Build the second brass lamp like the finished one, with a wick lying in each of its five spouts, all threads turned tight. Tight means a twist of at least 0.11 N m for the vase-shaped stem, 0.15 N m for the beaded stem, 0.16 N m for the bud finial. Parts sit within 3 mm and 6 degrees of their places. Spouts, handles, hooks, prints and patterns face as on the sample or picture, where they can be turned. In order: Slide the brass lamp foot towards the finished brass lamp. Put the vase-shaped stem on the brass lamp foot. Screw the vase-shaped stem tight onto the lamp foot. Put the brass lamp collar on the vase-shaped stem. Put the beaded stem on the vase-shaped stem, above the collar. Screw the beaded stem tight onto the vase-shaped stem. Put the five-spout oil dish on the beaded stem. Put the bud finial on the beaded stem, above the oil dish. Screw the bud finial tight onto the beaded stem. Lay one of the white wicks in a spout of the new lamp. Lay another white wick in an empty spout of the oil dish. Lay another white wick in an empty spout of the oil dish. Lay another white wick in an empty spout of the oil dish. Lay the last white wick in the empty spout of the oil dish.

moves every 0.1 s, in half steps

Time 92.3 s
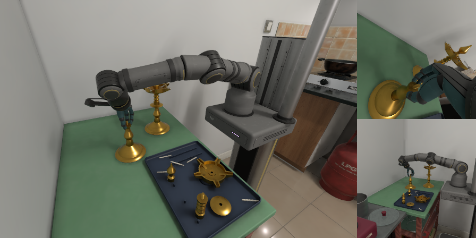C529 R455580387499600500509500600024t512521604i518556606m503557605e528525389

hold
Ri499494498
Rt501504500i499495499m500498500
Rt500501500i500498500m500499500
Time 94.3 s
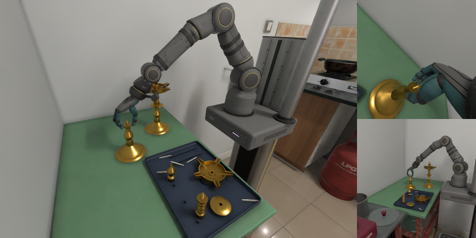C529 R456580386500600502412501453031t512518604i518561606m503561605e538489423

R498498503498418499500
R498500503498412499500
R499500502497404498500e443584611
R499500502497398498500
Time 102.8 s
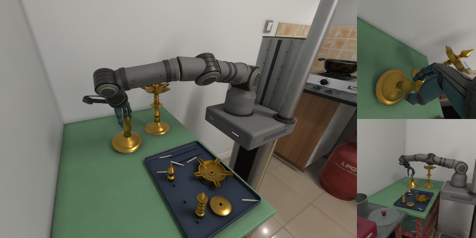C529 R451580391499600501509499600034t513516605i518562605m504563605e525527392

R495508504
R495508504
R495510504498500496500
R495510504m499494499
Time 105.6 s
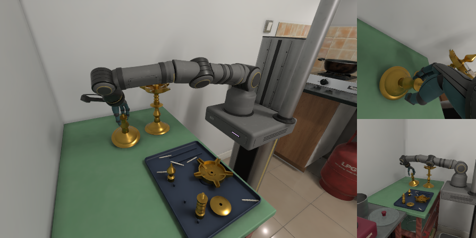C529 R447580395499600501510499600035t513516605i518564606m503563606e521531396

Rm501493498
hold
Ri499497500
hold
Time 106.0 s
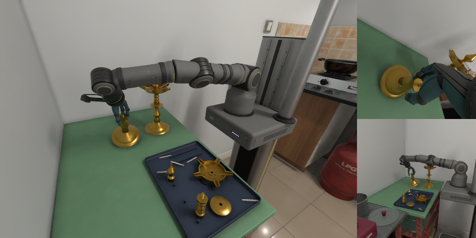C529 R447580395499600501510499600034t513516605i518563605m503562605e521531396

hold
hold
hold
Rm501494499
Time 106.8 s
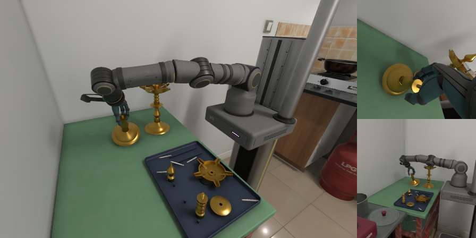C529 R448580395499600501510499600033t513516605i518562605m503561605e521531396

Rm501496499
Rm501497499
hold
Ri499499501m501498499
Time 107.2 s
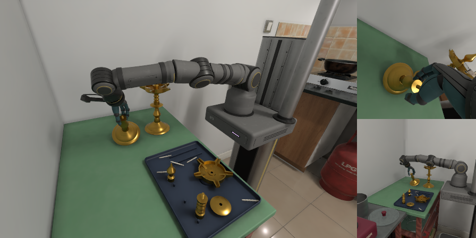C529 R448580395499600501510499600033t513516605i517562604m503561605e521531396

hold
hold
Rm501498499
Rm501498500
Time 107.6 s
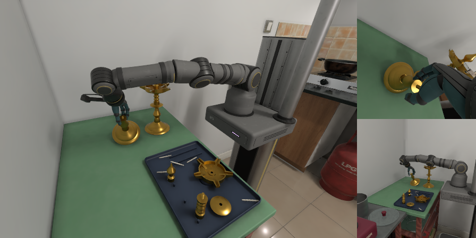C529 R448580395499600501510499600034t513516605i517563605m504562605e521531396

Ri500498500
Rm501498500
hold
hold
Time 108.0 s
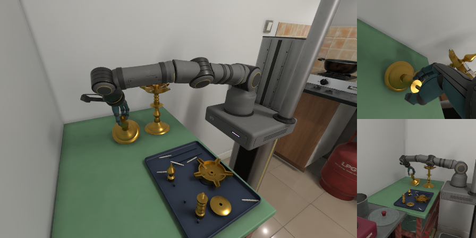C529 R448580395499600501510499600034t513516605i518563605m504562605e521531396

Rm500499500
Ri499497500
hold
hold
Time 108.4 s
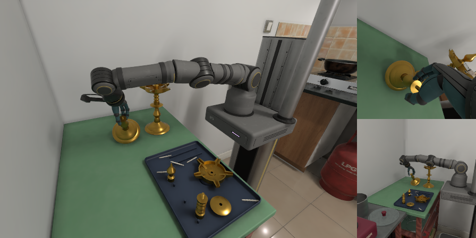C529 R448580395499600501510499600034t513516605i518563605m504562605e521531396

hold
hold
R501510498
Rm499500500
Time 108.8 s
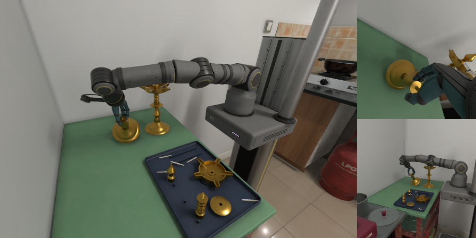C529 R448580395499600501510499600033t513516605i517563605m504562605e521531396

hold
hold
Ri500497500m500501500
hold
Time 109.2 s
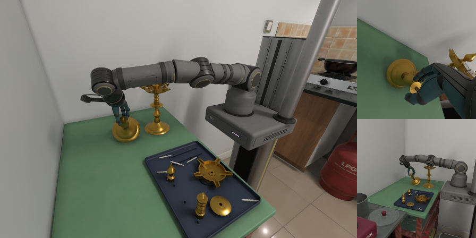C529 R448580394499600501510499600034t513516605i517563605m503562605e521531396

hold
hold
hold
Ri501497500
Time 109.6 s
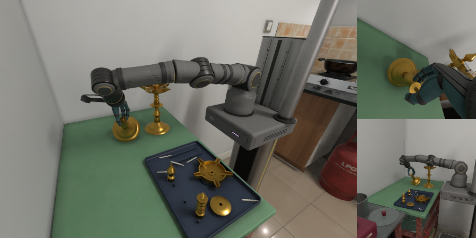C529 R448580394499600501510499600034t513516605i517563606m503563605e521531396

hold
hold
hold
hold
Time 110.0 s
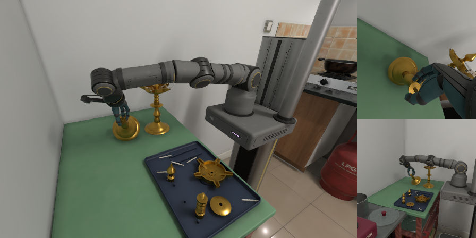C529 R448581394500600500510500600034t513516605i518562606m503563605e521531396

hold
Ri499498499
hold
hold
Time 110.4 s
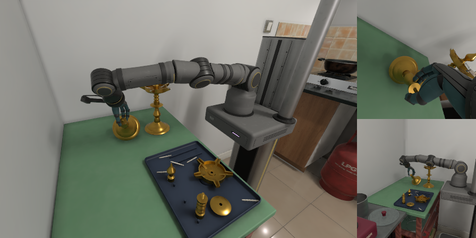C529 R448581394500600500510500600034t513516605i518562605m503563605e521531396

hold
hold
hold
hold
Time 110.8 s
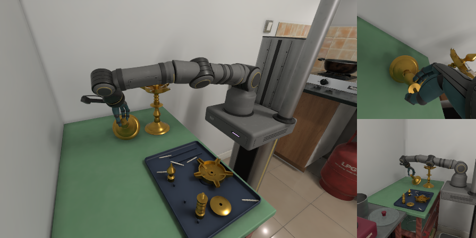C529 R448581394500600500509500600034t513516605i518563605m503563605e521531396

hold
hold
hold
hold
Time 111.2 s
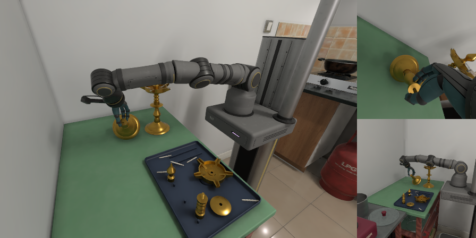C529 R448581394500600500509500600034t513516605i518563605m503563605e521531396

hold
hold
Ri500497500
hold
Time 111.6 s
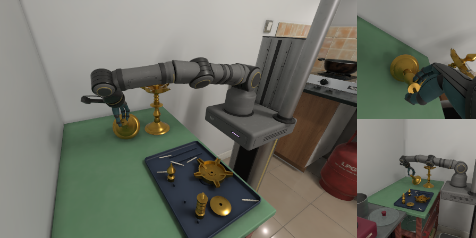C529 R448581394500600500509500600034t513516605i518563605m503563605e521531396

hold
hold
hold
hold
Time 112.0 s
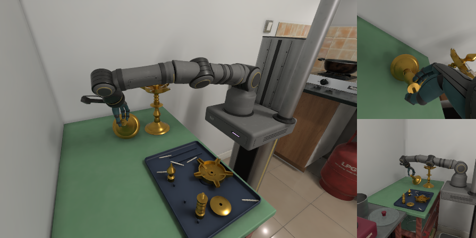C529 R448581394500600500509500600034t513516605i518562605m503563605e521531396

Ri499498500
hold
hold
R496496510500496500500t500499500i500498500m500501500
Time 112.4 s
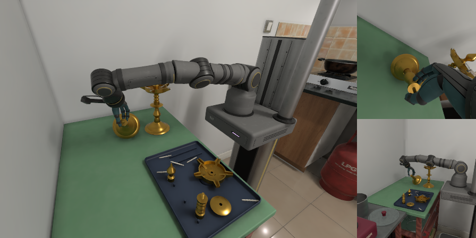C529 R448581394500600500509500600034t513516605i517563606m503563605e521531396

R492490521500490500500t500494500i500504500m500507500
R489490529500486500500t500488500i500512500m500512500
R490492531498486499500t500484500i500519499m500516500
R490498531498486499500t500482500i500523497m500517500
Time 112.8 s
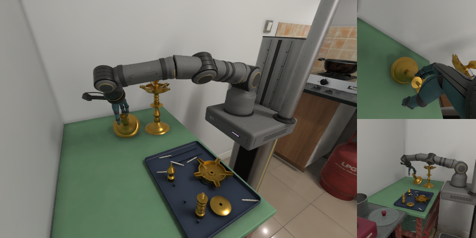C529 R446580398500600500503500600057t512506605i517576605m503574605e523527395

R490500531498486499500t500484499i500519496m500516500
R490502531500486500500t500490498i500512496m501512499
R490500527500486500500i500505497m501507499
R490500527500486500500i499498500
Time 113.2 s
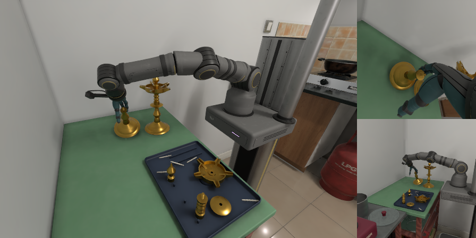C529 R445580404501600500495500600080t512491603i519600599m503592605e524523395

R489498529500486500500i499494503
R491496530500486500500i499490505m501500501
R491496530500488500500i499487505m501498501
R490496527500486500500i499485505m500497500
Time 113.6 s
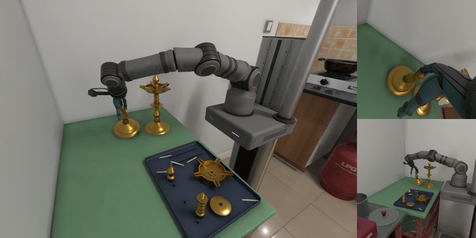C529 R443580409501600499487501599080t512490603i518595602m504593605e525520395

R489498529502486501500i499486504m499497500
R489498529502486501500i499486504
R489498529501486503500i499487503
R489500529499486502500i500488503
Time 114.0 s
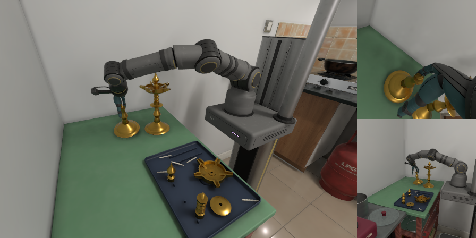C529 R441580415501600500478501598080t512490603i517583605m503590605e525517396

R489500529500486500500
R490500527500486500500
R490502527502486501500
R490502527502486501500
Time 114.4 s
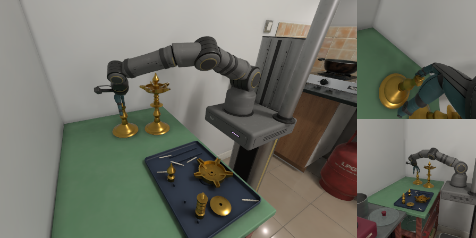C529 R439581420501600499471501596080t512490603i518581606m503590605e525515398

R489502529502486501500
R490500531500486500500
R491500532500486500500i499496500
R491502532500486500500i500504499
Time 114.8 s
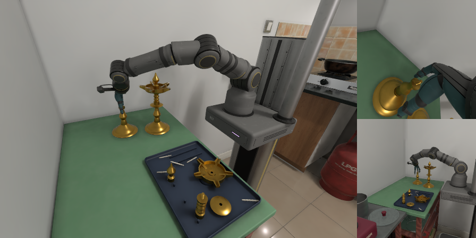C529 R437581425501600499463501593080t512490603i517575607m503590605e525514399

R490504531500488500500i500512498
R492502521i500513498
R495500511499496502500
Ri500503499
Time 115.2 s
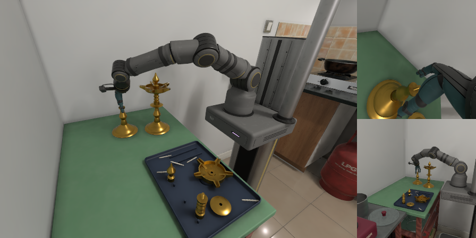C529 R436581428501600499458501591080t512490603i517587605m503590605e524513401

hold
hold
hold
hold
hold
R499500502
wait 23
R502500501t500508501i500497501m500496500
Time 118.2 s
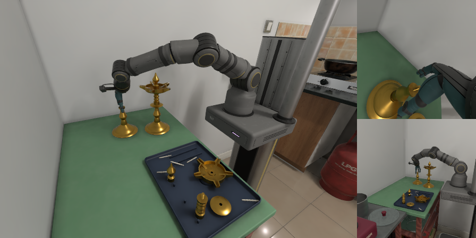C529 R436581429501600499458501591080t512490603i518589604m503590605e525513401

R502502501t500514501i500491501m500490500
R503502499t500516501i500488501m500487500
R501504498t500514500i500489499m500487500
R502504497t500513500i500491499m500488500
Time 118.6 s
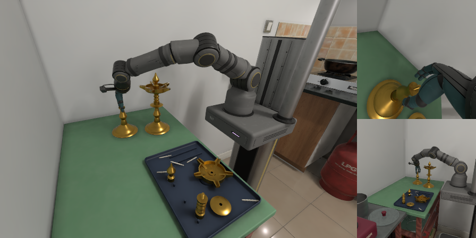C529 R436582428501600499458501591055t512508604i517575605m503575605e525513401

Rt500512500i500489500m500488500
R503504499t500506500i500487500m500488500
R503504499t500504500i500495500m500495500
Rt500502500i500495500m500495500
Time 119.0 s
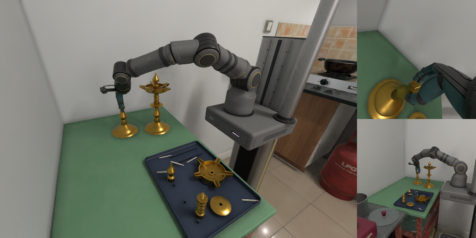C529 R437583428501600499458501591035t512516604i517564605m503564605e525513401

R502504497t501503500m500499500
Rt501516497i500489498m500495499
R501504498t500502500i500498500m500499500
Rt501512497i500491498m500494499
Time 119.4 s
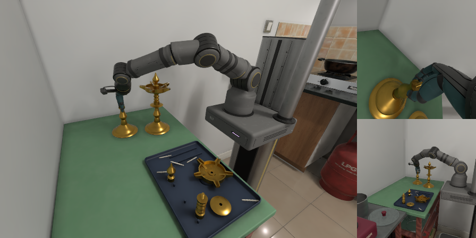C529 R437583427501600499458501591024t513523604i517557605m503561605e525513400

Rt500494501i500504501m500500501
Rt500493501
Rt499491501
Rt500496500
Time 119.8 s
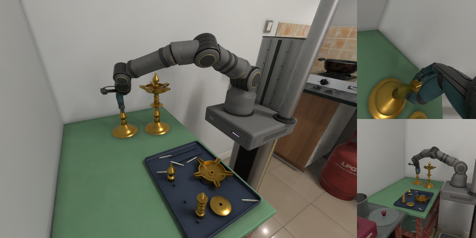C529 R437583428501600499458501591031t513517605i517560605m503560606e525513400

Rt500504500i500497500m500497500
Rt500506500i500495500m500494500
Rt500506500i500495500
Rt500505500i500495500m500494500
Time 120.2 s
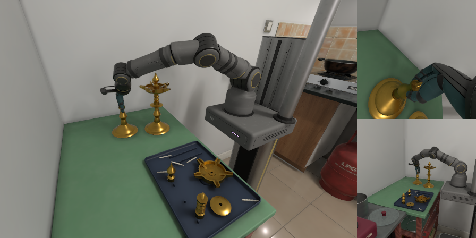C529 R437583428501600499458501591022t513521604i517556605m503555606e525513400

Rt500504500i500495500m500494500
Rt500499500i500495500m500494500
Rm500494500
Ri500500499
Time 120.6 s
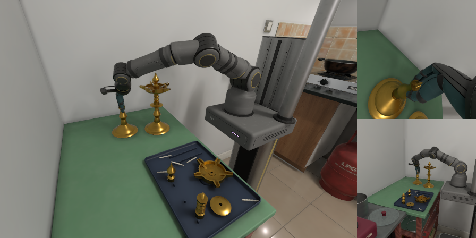C529 R437583428501600499458501591017t513521605i517552606m503549606e525513400

Rt501512497i500493498m500497498
R501500498t502522493i500488495m501495496
hold
Ri499488496m501494497
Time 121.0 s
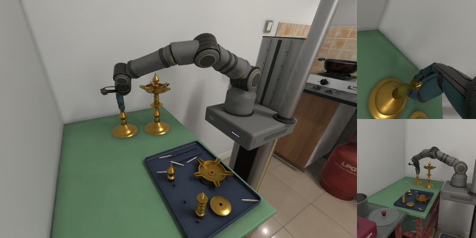C529 R437584428501600500458501591012t513525604i518551605m504549605e525513400

hold
Rm500493497
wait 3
R500492500
R500488500
R500482500t501519494i499487495
R502478501500500500500t502522492i499485494m501491496
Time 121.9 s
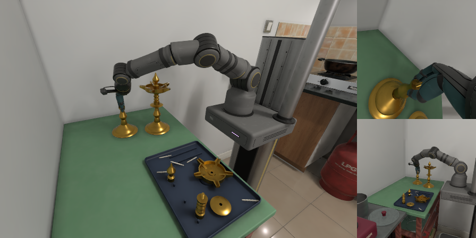C529 R437583428501600500458501591013t513525604i518551605m503549605e525513400

R502472501t502524491i499483493
R502470501t502525490m501490495
R501470503
R501464503i499482492
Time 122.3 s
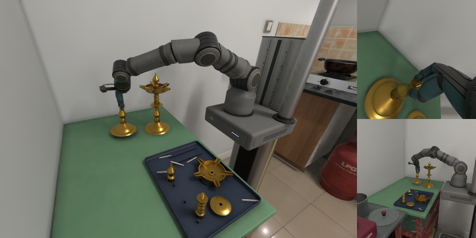C529 R437581427501600500458501591012t513526604i518551605m504549605e526512400

hold
R502476501
hold
hold
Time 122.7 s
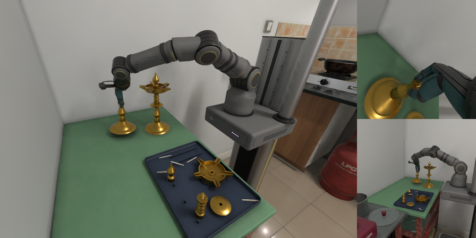C529 R437578428501600500458501591012t513526604i516551605m504549605e526511401

hold
hold
hold
R504488500
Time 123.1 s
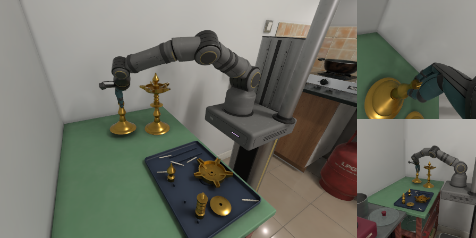C529 R437578428501600500458501591012t513526604i516551605m504549605e526511401

hold
hold
hold
hold
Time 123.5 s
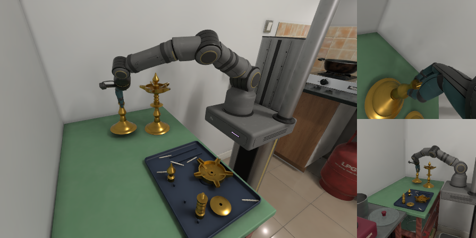C529 R437578428501600500458501591012t513526604i516551605m504549605e526511401

R503488499499498502500
R504488498499496502500
R504488493499494502500
R506490490500492500500
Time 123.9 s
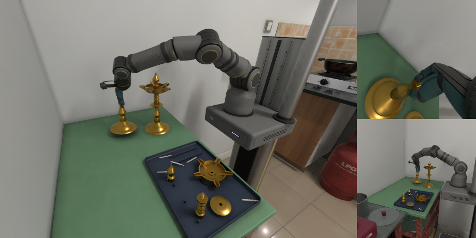C529 R437578427501600500457500590012t513526604i516551605m504549605e527510400

R509490487498488499500
R511490483498486499500
R510488480499484502500
R511490479499482502500
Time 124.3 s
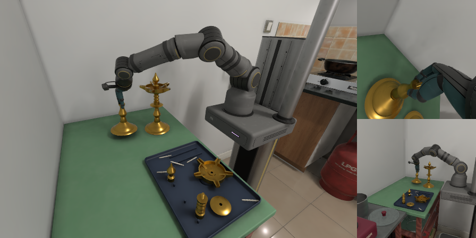C529 R438578425501600500451501587012t513526604i516551605m504549605e529508399

R512488474499480502500
R514490474498478499500
R515490469500476500500t501524490m500490495
R516490467500474500500
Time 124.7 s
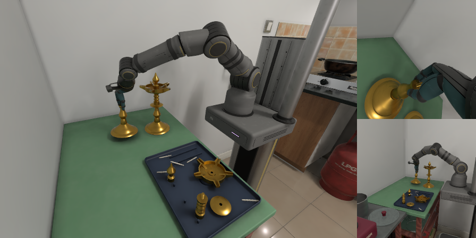C529 R440578420501600500440501580012t513526604i516551605m504549605e532504398

R518488464499470502500
R520488461497468501500
R521488459498466499500
R522490455498464499500
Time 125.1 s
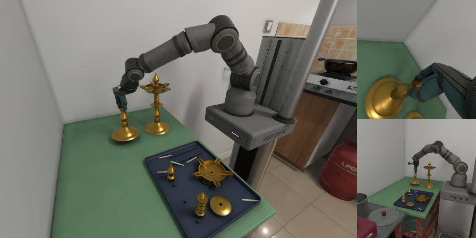C529 R443578413501600499426501567012t513526604i516551605m503549605e537500398

R523490453500462500500
R522488450499460502500
R522488450499462502500
R523488453498462499500t500524491i501482493
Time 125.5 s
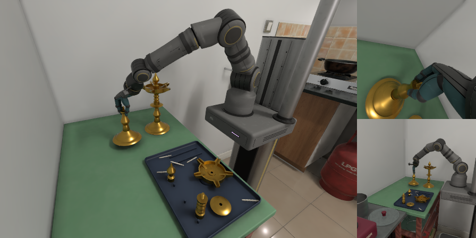C529 R447578405500600500413500549012t513526604i516551605m503549605e541495399

R521490456498464499500
R520490461498466499500
R519488462498468499500i498485494
R518488464500470500500
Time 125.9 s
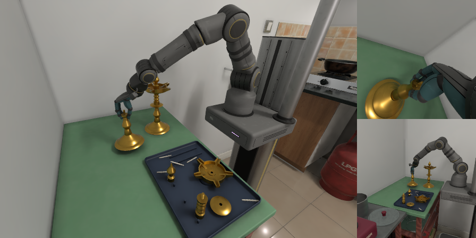C529 R450578398501600500405501532011t510526604i520550605m503549605e544492401

R514488466499472502500t505524490
R514490471499476502500
R513490473498478499500
R512490477498480499500
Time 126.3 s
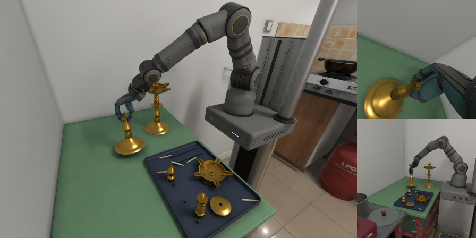C529 R452578392500600500401500516011t510526604i520550605m503549605e545490403

R511488479498482499500t505523491
R510488480498484499500
R510490485498488499500t505523491i496484493
R508490488498490499500
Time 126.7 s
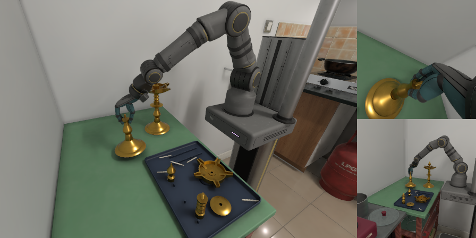C529 R454578388501600500400501505011t512526604i520551605m503549605e545489405

R506490490500492500500
R504490493500492500500i499481492
R502494497
R502500501
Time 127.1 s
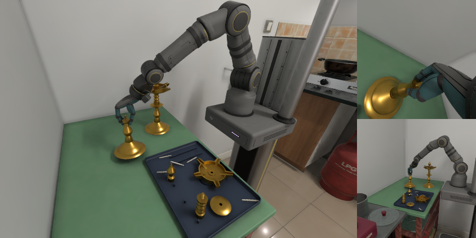C529 R455578387501600500400501500011t515526604i517552605m503547605e545489406

R502504501
R503506499
R503506499t499523490
R502506501
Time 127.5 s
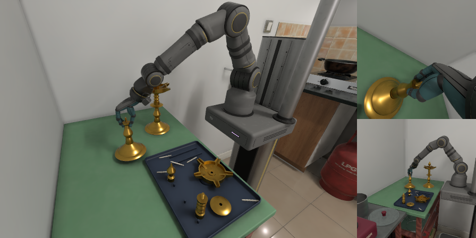C529 R455580387501600500400501500011t515526604i518552605m503547605e544490405

R502506501
R502504501
R502500501
hold
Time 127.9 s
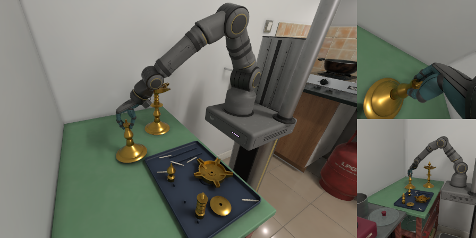C529 R455582386501600500400501500011t514526604i518551605m503547605e544490404

hold
R502496501
R503496499
R507496497
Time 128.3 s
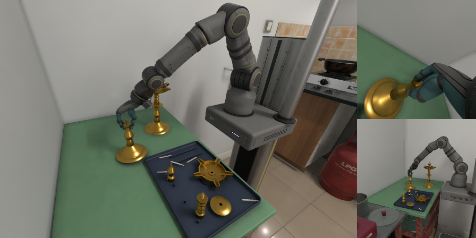C529 R455583386501600500400501500011t514526604i518551605m503547604e544490404

R507494497
R508494495
R508494495
R509492494
